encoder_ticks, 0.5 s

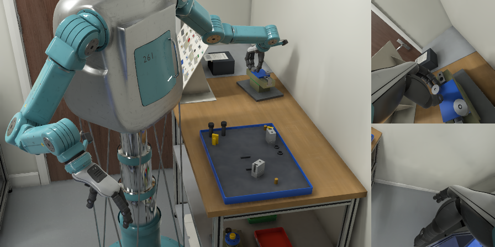R joints -22 29 46 124 53 -83 -15, 287 -482 1093, 0 0 -100, 100 0 0, 96, tips 15 -12 123, 21 106 124, 4 106 125. L joints 5 45 31 49 -1 -92 106, 146 741 958, -1 0 -100, 89 -46 -1, 27, tips 16 -26 124, 24 -68 126, 7 -68 126. Torso joints 514. Base. Camera 910 -1150 1888, -44 73 -52, 86 51 -1
1794,2376,2569,3453,2648,1105,1877,96,15,-12,123,21,106,124,4,106,125,2102,2562,2403,2608,2042,999,3258,27,16,-26,124,24,-68,126,7,-68,126,514,0,0,2048

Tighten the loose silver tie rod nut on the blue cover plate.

1794,2377,2571,3455,2650,1104,1878,96,15,-12,123,21,106,124,4,106,125,1904,2541,2430,2811,2122,1098,3101,4,16,-40,122,23,-58,124,6,-59,123,513,0,0,2048
